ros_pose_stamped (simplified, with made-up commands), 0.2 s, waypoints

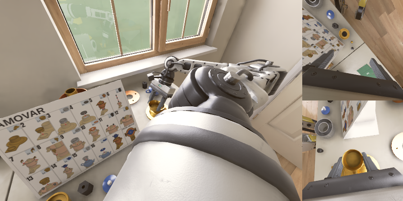R 221 -434 127, 21 43 -88, 90 -43 0, 56. L 390 103 320, 0 0 -100, 0 100 0, 110. Base. Head -66 43. Camera 74 -75 526, 30 -66 -69, -91 -41 0
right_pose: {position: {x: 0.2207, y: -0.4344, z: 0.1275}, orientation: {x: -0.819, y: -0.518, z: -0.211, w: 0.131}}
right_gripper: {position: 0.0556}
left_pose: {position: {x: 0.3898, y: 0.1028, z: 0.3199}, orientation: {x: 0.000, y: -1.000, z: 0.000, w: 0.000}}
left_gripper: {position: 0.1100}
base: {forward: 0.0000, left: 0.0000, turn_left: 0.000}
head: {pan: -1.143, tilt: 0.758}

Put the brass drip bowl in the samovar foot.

right_pose: {position: {x: 0.1882, y: -0.4340, z: 0.1117}, orientation: {x: -0.742, y: -0.623, z: -0.191, w: 0.158}}
right_gripper: {position: 0.0456}
left_pose: {position: {x: 0.3898, y: 0.1028, z: 0.3203}, orientation: {x: 0.000, y: -1.000, z: 0.000, w: 0.000}}
